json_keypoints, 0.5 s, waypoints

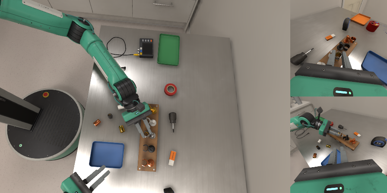R 662 -140 177, 45 73 -52, 86 -52 1, 12. L 769 37 73, 61 -60 -52, -72 -69 -6, 22. Camera 746 -71 820, -3 33 -94, 96 26 6
{"right": {"points": [608.7, -227.9, 239.0, 648.7, -131.9, 176.9, 676.1, -148.5, 177.2]}, "left": {"points": [695.6, 108.5, 136.0, 753.6, 22.6, 72.2, 783.8, 51.3, 74.6]}}

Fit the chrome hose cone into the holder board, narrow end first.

{"right": {"points": [608.8, -227.4, 240.0, 648.8, -132.2, 176.8, 676.1, -148.9, 177.1]}, "left": {"points": [696.3, 108.8, 139.2, 747.5, 17.2, 74.4, 788.7, 56.0, 77.0]}}
